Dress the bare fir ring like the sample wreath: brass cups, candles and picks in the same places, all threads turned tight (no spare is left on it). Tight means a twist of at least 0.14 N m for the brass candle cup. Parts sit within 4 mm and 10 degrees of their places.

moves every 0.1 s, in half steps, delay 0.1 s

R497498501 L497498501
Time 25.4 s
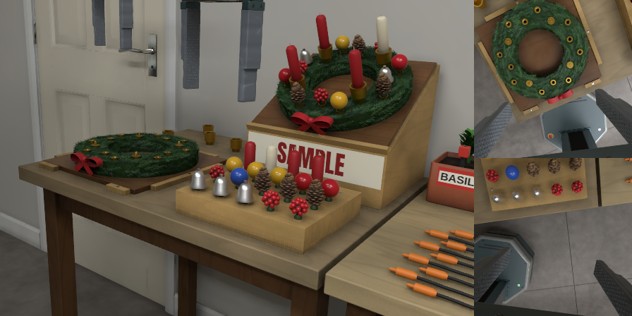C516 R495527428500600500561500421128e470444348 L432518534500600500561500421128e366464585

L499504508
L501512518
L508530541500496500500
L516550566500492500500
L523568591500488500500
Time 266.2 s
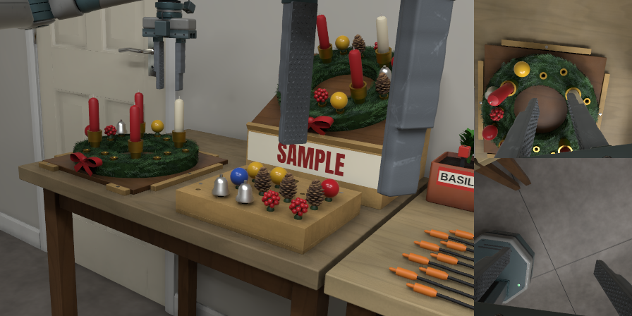C516 R522527340500600500538500408128e476443269 L463543561500600501594500466043e380496556

L578508360497478501500e589494487
L578518360497476501500
L577522362498476499500
L576528361498476499500
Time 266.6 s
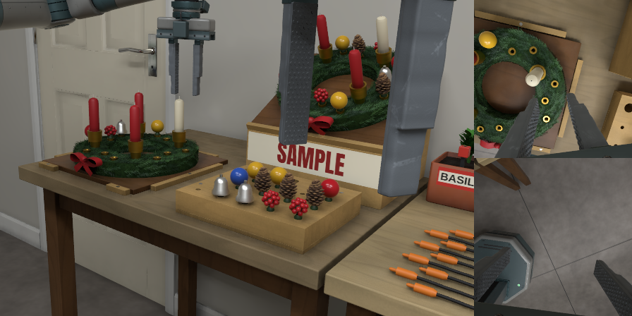C516 R522527340500600500538500408128e476443269 L474545542500600500597500476043e390496555

L576532361498478499500
L576532361498476499500
L577532362500476500500
L577532362500476500500
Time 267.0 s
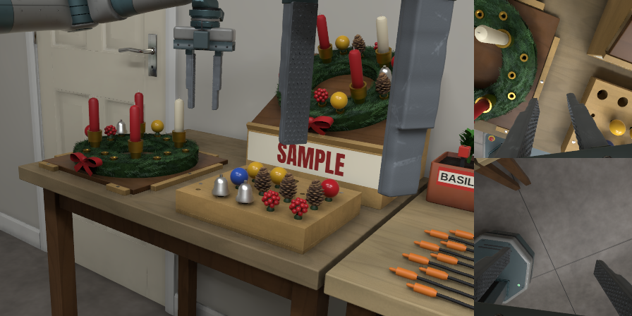C516 R522527340500600500538500408128e476443269 L488550519500600500600500490043e410497550

L577532362500478500500e619510444
L577532363499478497500e615510440
L577532363499478497500e613510432
L577532363499476497500
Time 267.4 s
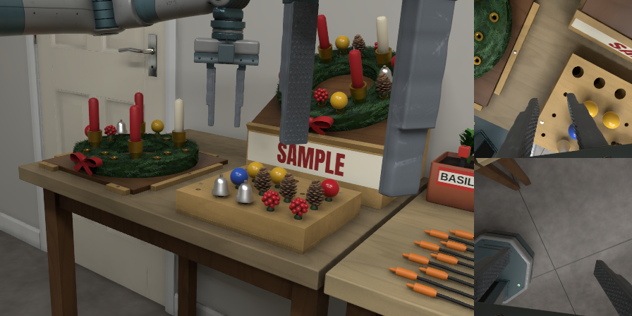C516 R522527340500600500538500408128e476443269 L499555501499600501600501501043e423498543

L577532363498476499500
L571530370500480500500
L565526384500486500500
L551520407499490497500
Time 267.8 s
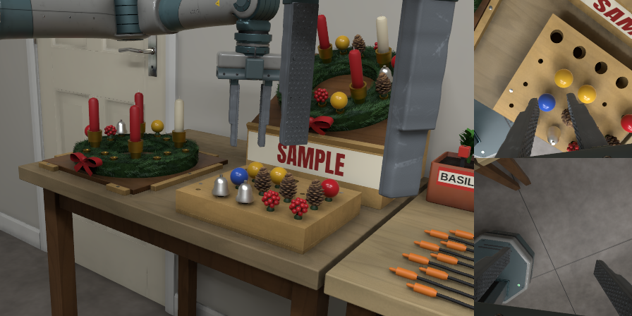C516 R522527340500600500538500408128e476443269 L512561478499600501599501513043e444501529

L537514433
L521508457499498497500
hold
hold
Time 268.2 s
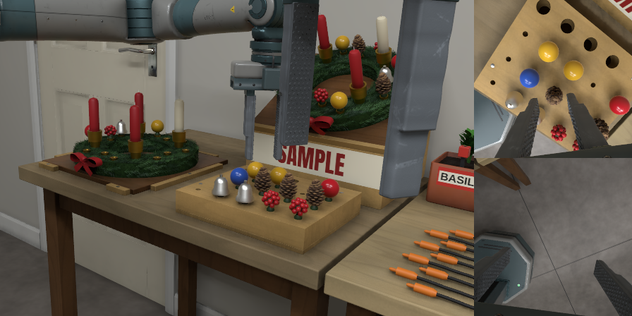C516 R522527339500600500538500408128e476443269 L517562470500600500599500516043e450502523

L499500497
hold
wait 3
L496500505
hold
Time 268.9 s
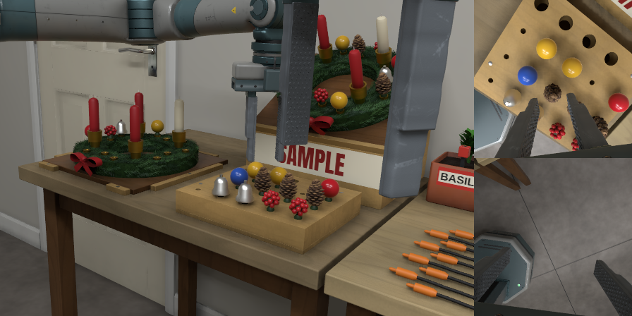C516 R522527339500600500538500408128e476443269 L517563469500600500599500515043e451502522

hold
hold
L497498501
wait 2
L497510501
L497524501
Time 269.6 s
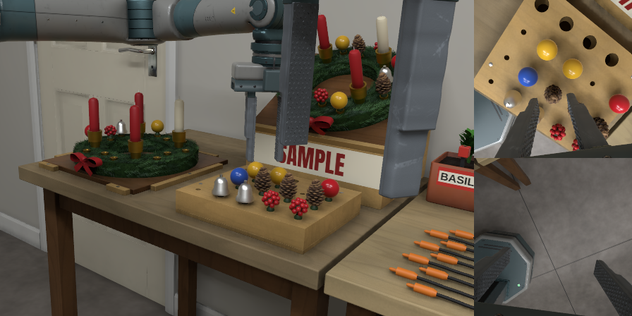C516 R522527340500600500538500408128e476443269 L517563470500600500599500515043e451502523

L497550501
L497568501
L497576501
L497572501
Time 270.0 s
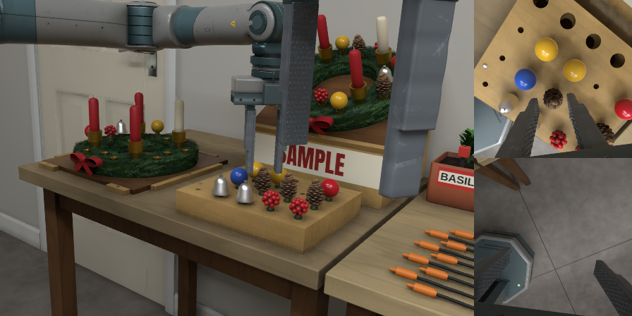C516 R522527340500600500538500408128e476443269 L517570470500600500599500515043e450506523

L497550501
hold
hold
L497502501500500500460
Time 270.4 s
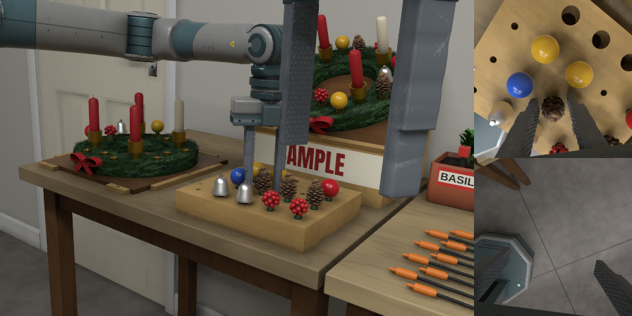C516 R522527340500600500538500408128e476443269 L517578470500600500599500515043e450511522

L498500499500500500460
L498500499500500500490
L498500499500500500490
L497498501498500499490
L497488501
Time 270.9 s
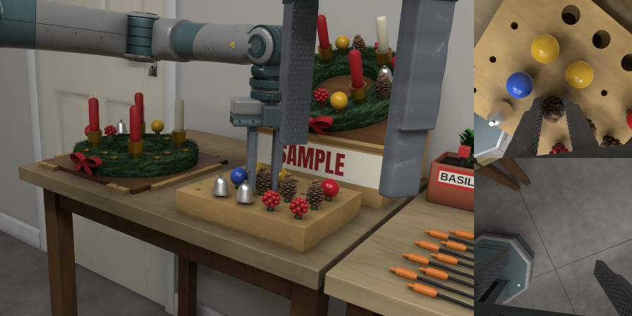C516 R522527340500600500538500408128e476443269 L517578470500600500599500515031e450511522

L497476501
L497458501500500500500
L497442501
L497428501
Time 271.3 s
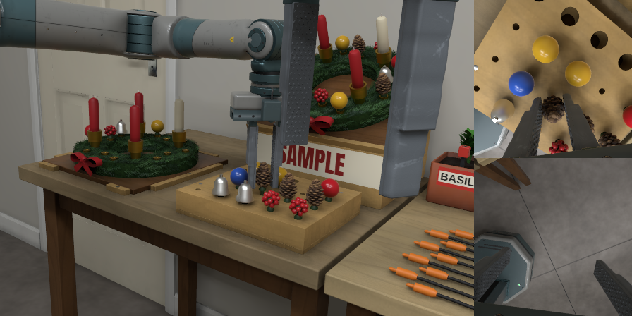C516 R522527340500600500538500408128e476443269 L517574470500600500599500515031e450509523

L495420502
L484410511
L466406522
L436416541
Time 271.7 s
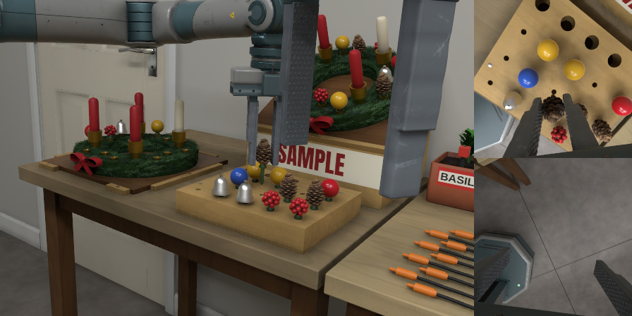C516 R522527339500600500538500408128e476443269 L516563470500600500599500515031e450504523

L408436559
L382466572e404482582
L370490580
L363506581
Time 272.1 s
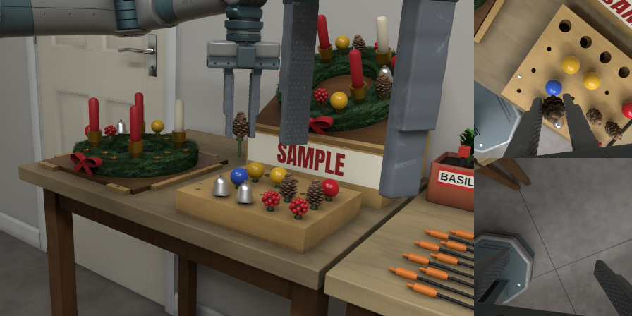C516 R522527340500600500538500408128e476443269 L500554480501600500599499515031e436498535

L358512581
L357514579
L356516578
L355516575
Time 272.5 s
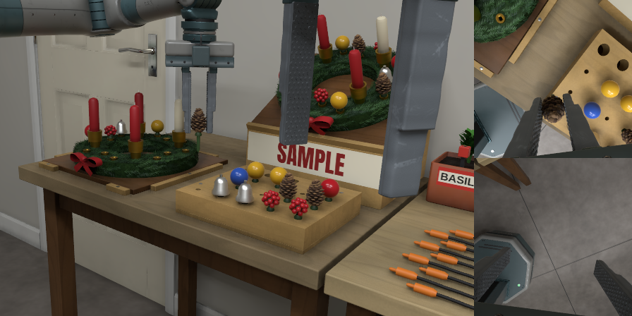C516 R522527340500600500538500408128e476444269 L479556492501600500599499515031e415500547

L353516574
L352516572e337504545
L353516570
L354516571
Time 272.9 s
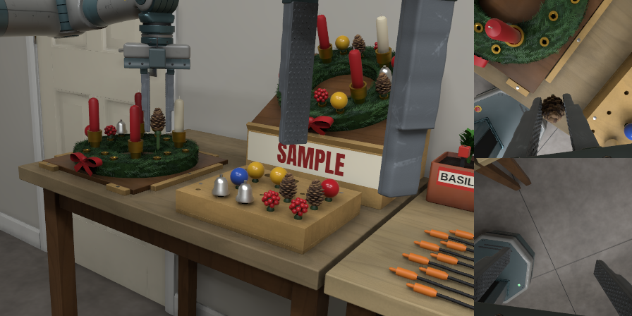C516 R522527340500600500538500408128e476443269 L457558503501600500599499515031e390501555

L355516573
L359514579
L363514586
L371514593
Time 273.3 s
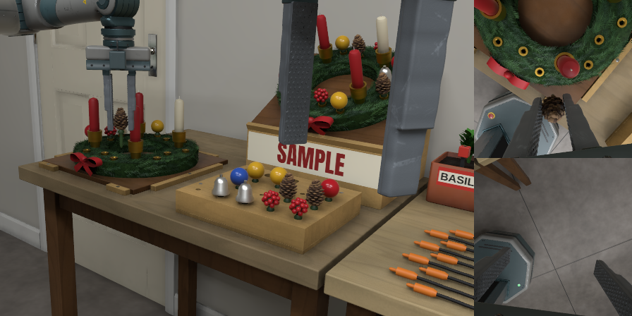C516 R522527340500600500538500408128e476443269 L436561515500600500599500515031e361501556

L382514598
L398514597
L417514588
L441516568
